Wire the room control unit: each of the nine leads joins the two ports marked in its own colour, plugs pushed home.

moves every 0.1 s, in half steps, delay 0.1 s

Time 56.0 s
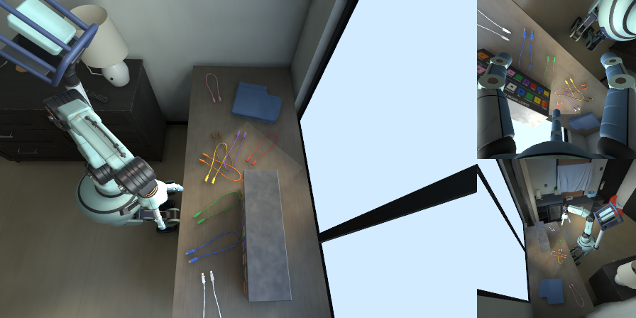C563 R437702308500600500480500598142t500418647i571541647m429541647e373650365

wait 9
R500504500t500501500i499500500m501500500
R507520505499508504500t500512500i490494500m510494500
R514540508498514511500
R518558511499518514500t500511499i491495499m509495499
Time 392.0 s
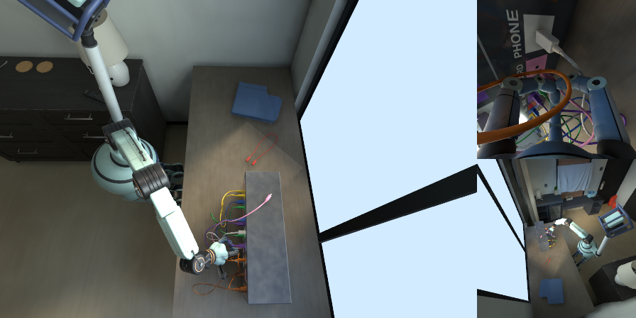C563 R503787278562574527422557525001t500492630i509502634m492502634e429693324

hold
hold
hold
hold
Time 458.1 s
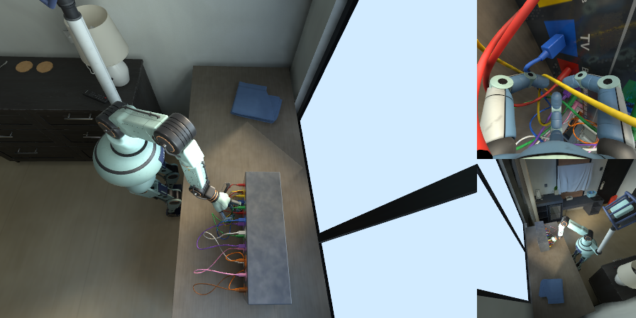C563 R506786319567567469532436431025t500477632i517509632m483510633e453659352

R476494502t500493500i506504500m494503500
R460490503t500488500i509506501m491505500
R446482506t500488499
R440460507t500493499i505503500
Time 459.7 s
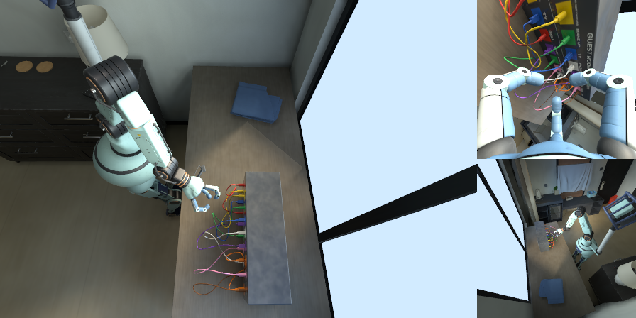C563 R479742321567567469532436431043t500471633i526515632m475515633e417620367

R500496500
hold
hold
hold
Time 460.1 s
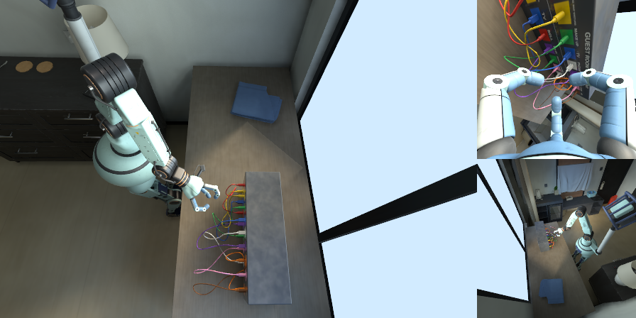C563 R479741321567568469532436431043t500471633i526515632m475515633e416619368

hold
hold
hold
hold
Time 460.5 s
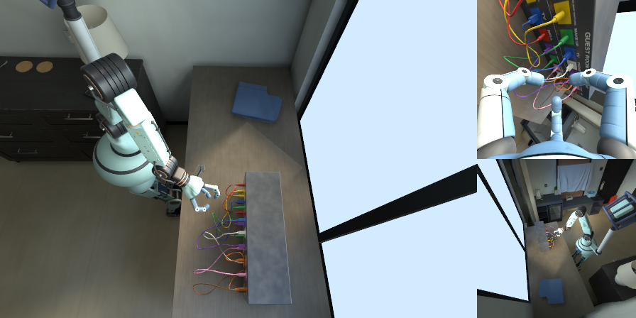C563 R479741321567568469532436431043t500471633i526515632m475515633e416619368

hold
hold
hold
hold
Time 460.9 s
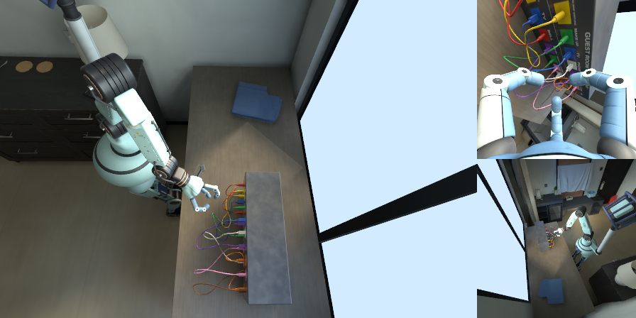C563 R479741321567568469532436431043t500471633i526515632m475515633e416619368

done
